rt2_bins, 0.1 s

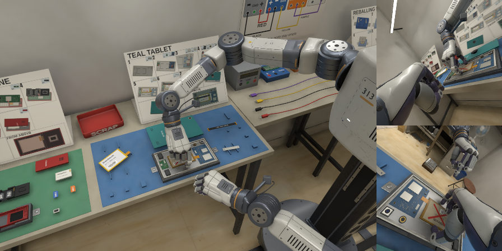R 550 -299 16, 1 0 -100, 1 100 0, 38, tips 15 10 114, 15 83 115, 6 44 75, -10 40 66, -22 40 59. L 547 -147 55, 35 -55 -76, -40 65 -65, 0, tips 21 -44 80, 17 -48 125, 6 -43 74, -10 -41 66, -22 -39 60. Base. Camera 765 274 772, -28 -67 -69, -92 38 0

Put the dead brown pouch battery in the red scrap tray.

0 128 128 128 128 128 128 152 128 128 128 128 128 128 128 128 128 128 128 128 128 128 128 128 128 128 128 128 128 255 128 128 128 128 128 128 128 128 128 128 128 128 128 128 128 128 128 128
